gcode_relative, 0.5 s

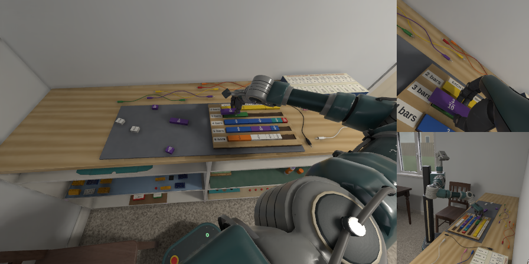R 450 -456 68, 5 -1 -100, 88 -48 5, 21, tips 15 29 124, 23 64 125, 7 65 125, -10 43 56, -22 42 51. Base. Head -32 52. Camera 115 -45 544, 52 -32 -79, -53 -85 0

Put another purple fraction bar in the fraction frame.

G91 G1 X-53.0 Y-102.1 Z-8.0 A0.5 B-0.6 C0.6 S5.1
